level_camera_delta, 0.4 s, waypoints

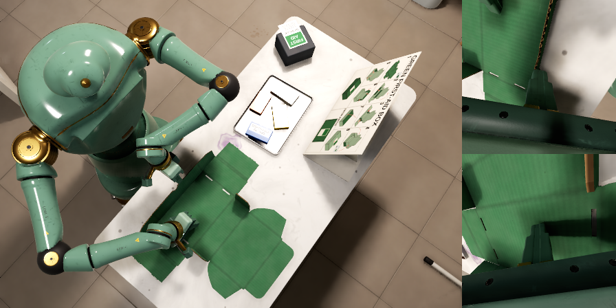R -137 1336 170, 43 86 29, -53 50 -68, 0. L -193 1277 313, 29 92 -25, -71 38 59, 0. Base. Camera 2093, -1 95 30, 100 1 0

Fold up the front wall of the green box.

R500512500500500502500 L530516465496505518500 B500500500
